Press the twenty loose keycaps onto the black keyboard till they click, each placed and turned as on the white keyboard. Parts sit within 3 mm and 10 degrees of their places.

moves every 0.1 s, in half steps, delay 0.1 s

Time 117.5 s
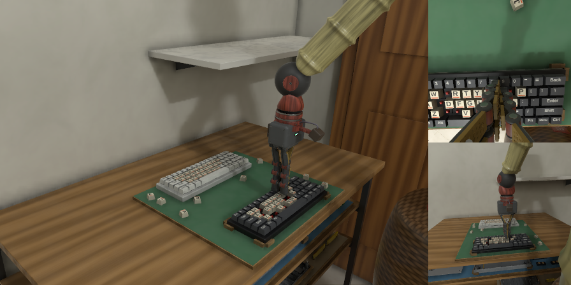C521 R544610462499600500565500576000e615467440

R445500584500468500500
R439512592500466500500
R438518594501466501500
R442516587501468501500
R457512564501474501500
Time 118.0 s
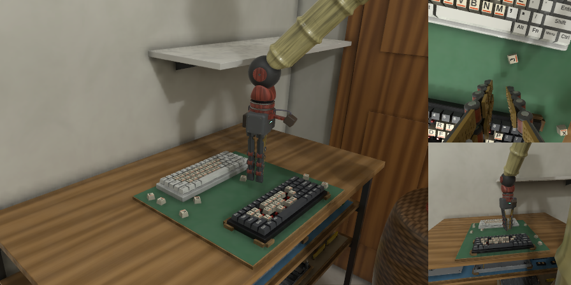C521 R530611483500600499544501590022e602473450

R474506539501484501500
R490500515
R499494504503498503500
hold
hold
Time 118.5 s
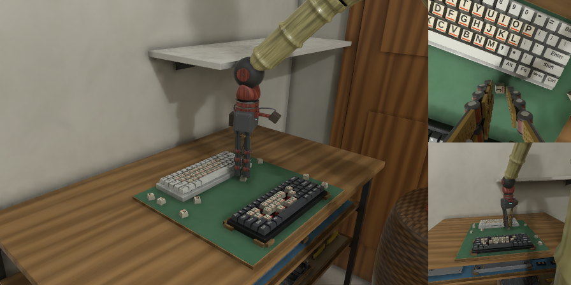C521 R523613493500600499532501595022e596478456

R503504500500498500500
R503510500
R503512500500498500500
R503508500
R503504500
